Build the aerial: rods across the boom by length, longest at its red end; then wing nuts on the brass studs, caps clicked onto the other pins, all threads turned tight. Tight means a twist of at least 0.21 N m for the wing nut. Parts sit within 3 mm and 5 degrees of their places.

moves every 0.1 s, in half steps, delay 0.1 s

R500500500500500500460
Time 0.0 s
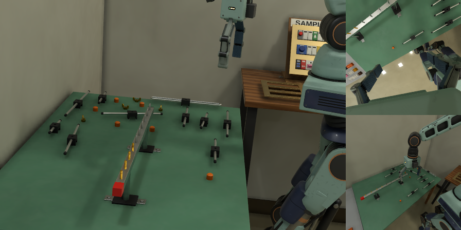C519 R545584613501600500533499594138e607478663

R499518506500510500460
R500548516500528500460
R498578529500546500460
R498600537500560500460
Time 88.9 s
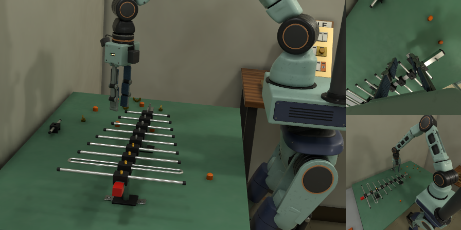C519 R462628640500600498560502580042e530504659

R386532550499570504500e439572501
R388536547499570504500e440580497
R389538545499568506500e443586490
R391536542501566506500e446596485
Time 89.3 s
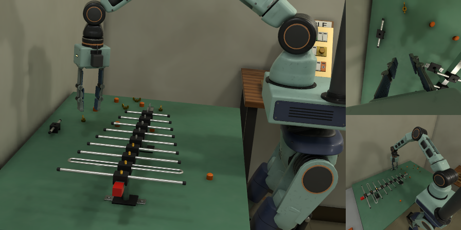C519 R438636651497600498592504539042e517522658

R396534541501564506500
R408532537501556506500
R432524525501542506500
R456516516501526504500
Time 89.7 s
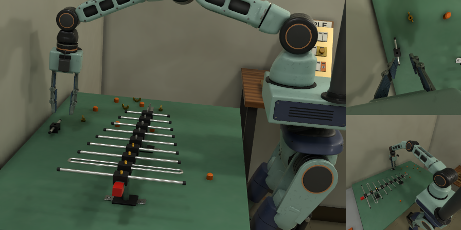C519 R419643659495600500600505499042e507546655

R477506509501512504500
hold
hold
R498500500
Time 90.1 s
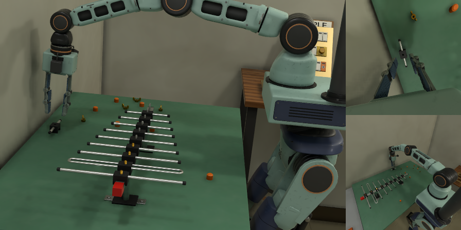C519 R417643660494600501600506493042e506550654

hold
hold
R498530500500502500500
R496558501
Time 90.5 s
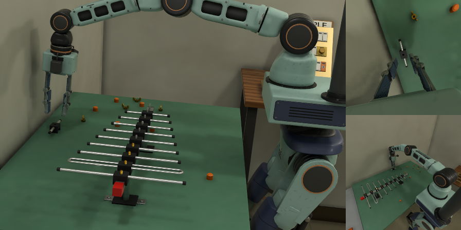C519 R416645660493600501600507493042e505553654

R496564499500502500500
R496546499
R500524500
hold
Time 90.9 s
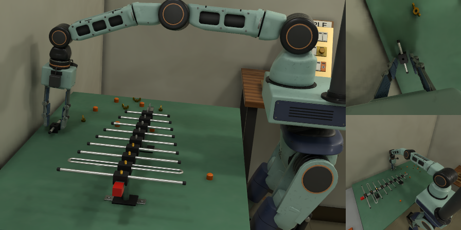C519 R416656660494600501599507492042e505561653

hold
hold
R498500500500500500460
R498500500500500500460
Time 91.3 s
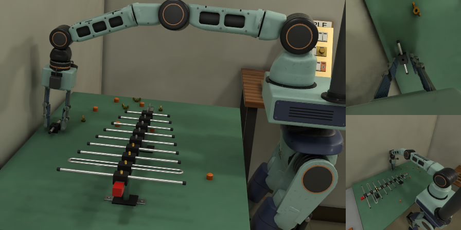C519 R415656660493600501599507492040e505561653

R500500500500500500460
hold
R500500500
hold
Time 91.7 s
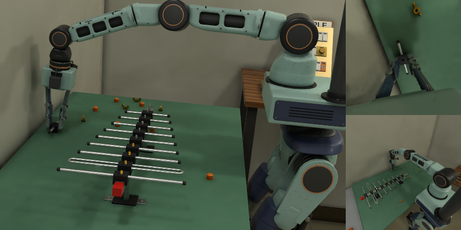C519 R415656660493600501599507492025e505561653

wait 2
R514474499500492500500
R531450499500482498500
R555432500500468498500
R578436499499456496500
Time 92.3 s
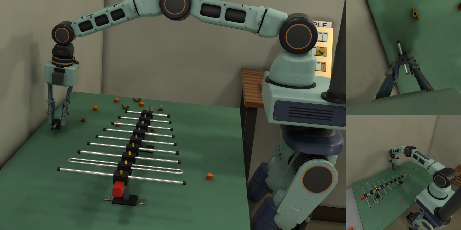C519 R420649660493600500600507502025e508543656

R594436498501446496500e553374535
R604440498501440496500
R608446497501438494500
R610450496501436494500
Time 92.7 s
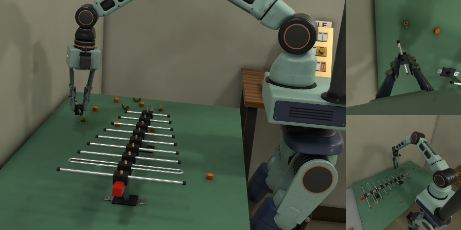C519 R440635659494600499591506542025e521516663

R612456496503434493500
R612462496503432493500
R612466496503432493500e573440523
R614470497503432493500
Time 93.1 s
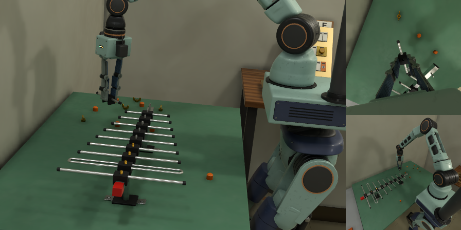C519 R464625658497600499559503581025e538500667

R608478497503436495500
R597484495501440496500
R573492498501454496500
R549498499501470496500
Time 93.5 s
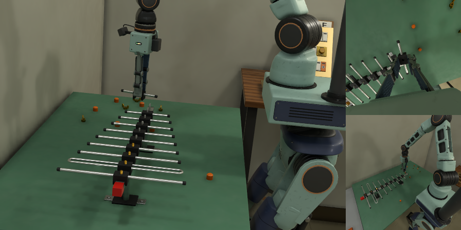C519 R486620658499600500517500599025e552490667

R524502499499486496500
R506500501500496498500
R500500500
hold
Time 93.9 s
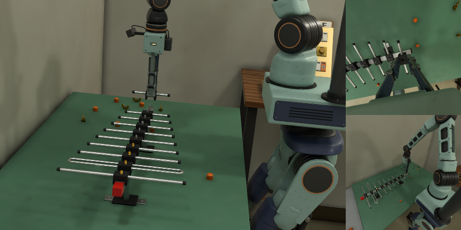C519 R491620658500600500508500600025e554489668

hold
hold
R498520500
R498540502
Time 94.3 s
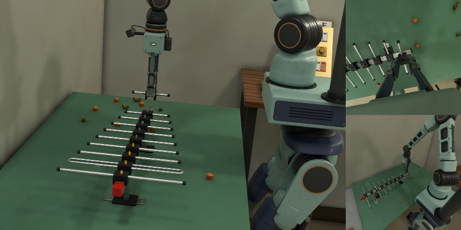C519 R491621658500600500508500600025e552490668

R498542502
R500534500
R500532500
R500532500
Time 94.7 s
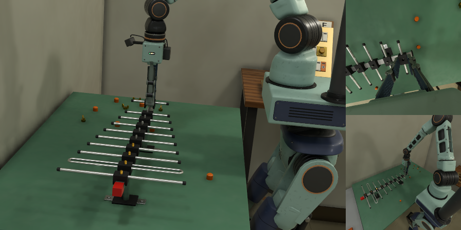C519 R491629658500600500508500600025e547494669

R500520500
R502506500
hold
hold
